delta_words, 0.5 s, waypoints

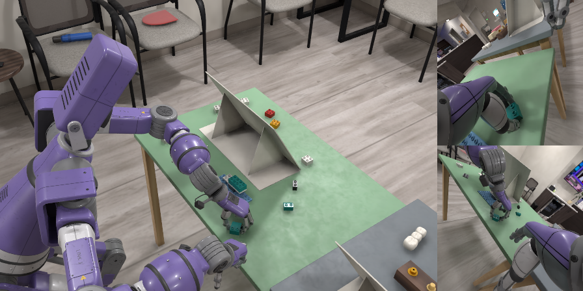R 20 1081 744, 0 100 0, 53 0 85, 96, tips 15 -11 123, 24 105 124, 6 106 125, -10 40 66. L 49 1176 966, 0 100 0, -98 0 19, 30, tips 15 -22 125, 24 -66 126, 7 -68 125, -10 -40 66. Base. Camera 1913, 0 65 76, 100 1 0

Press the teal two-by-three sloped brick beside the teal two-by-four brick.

Rt500499500i500501500m500501500r500500499 L up 9 close 19t504467489i498518494m499514494r500500497 B500500500
